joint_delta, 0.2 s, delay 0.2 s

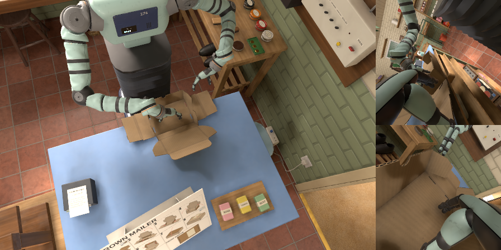R joints 50 26 -57 92 80 -68 -6, 435 33 876, 11 -1 -99, 9 100 0, 81, tips 13 -11 103, 18 89 104, 4 90 105. L joints -8 58 -6 126 104 -64 -51, 326 247 913, 33 -14 -93, -8 98 -17, 81, tips 13 11 103, 18 -90 104, 3 -90 105. Torso joints 307. Base. Camera 869 -131 2031, -30 19 -93, 35 93 8

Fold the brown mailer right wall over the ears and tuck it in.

R483500491515478507511500t500500500i500500500m499500500 L502500500497502499499500t500500501i500500501m500501501 B500500500
